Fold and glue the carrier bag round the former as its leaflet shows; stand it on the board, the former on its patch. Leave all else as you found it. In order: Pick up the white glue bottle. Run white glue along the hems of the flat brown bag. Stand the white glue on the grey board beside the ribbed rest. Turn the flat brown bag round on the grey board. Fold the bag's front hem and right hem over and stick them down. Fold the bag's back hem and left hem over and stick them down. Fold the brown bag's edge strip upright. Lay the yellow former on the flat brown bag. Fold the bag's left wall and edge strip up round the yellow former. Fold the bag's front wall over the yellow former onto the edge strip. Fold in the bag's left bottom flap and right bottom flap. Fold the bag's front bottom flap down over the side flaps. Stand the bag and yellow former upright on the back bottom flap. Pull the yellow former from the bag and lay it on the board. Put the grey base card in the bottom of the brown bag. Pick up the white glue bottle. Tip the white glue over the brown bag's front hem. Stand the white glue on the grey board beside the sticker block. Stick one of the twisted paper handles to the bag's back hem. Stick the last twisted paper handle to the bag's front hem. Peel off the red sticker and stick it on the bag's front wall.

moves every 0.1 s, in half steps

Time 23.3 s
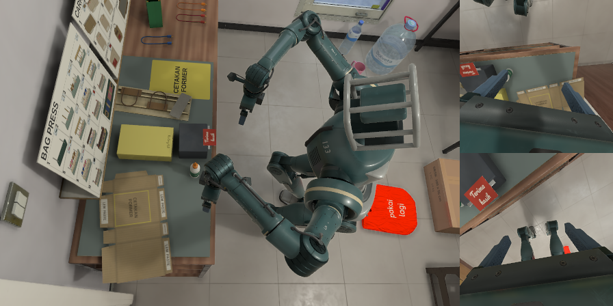C565 R548773413500600499531501595110e595721473 L518759328501600500468500405110e572705275

hold
R500500503 L503500500506492502500
R502502504 L507502497515480506500
R503502507 L511502495523474506500
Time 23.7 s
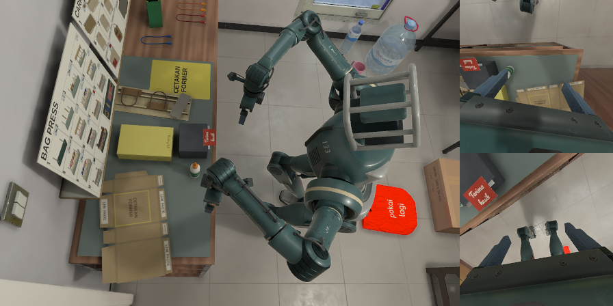C565 R549773414500600499531501595110e595721473 L519759327498600506477506403110e574707272

R503502507 L511502495524472504500
R501502508498500499500 L510502497524470504500
R503502507 L511502498524470504500
R503500507 L511504498525470503500
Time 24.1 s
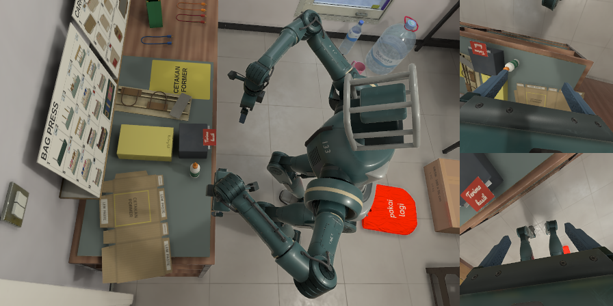C565 R549774415501600499531501595110e596722475 L522759327491597522497522403110e579713263

R505500506 L510504497526472501500
R504500508 L510504497526472501500
R503500507 L510504500526472498500
R504500505497500500500 L510506500527472497500
